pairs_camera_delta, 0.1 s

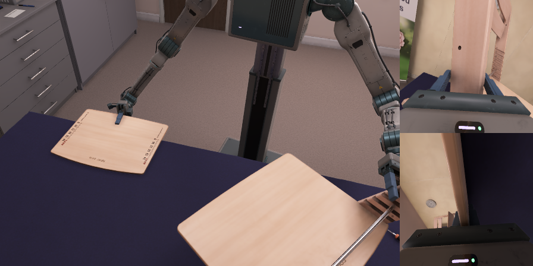R -398 -44 1611, -10 67 -74, 0 74 67, 10. L 495 166 786, -27 67 -69, -90 -44 -7, 75. Camera 1067, 2 -74 -67

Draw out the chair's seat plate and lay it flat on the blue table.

R: position x=+0 y=-1 z=-1 rotation rx=-1.6 ry=+1.3 rz=-1.5 grip=-10 | L: position x=-1 y=-1 z=+0 rotation rx=-0.2 ry=+0.2 rz=+0.9 grip=-10
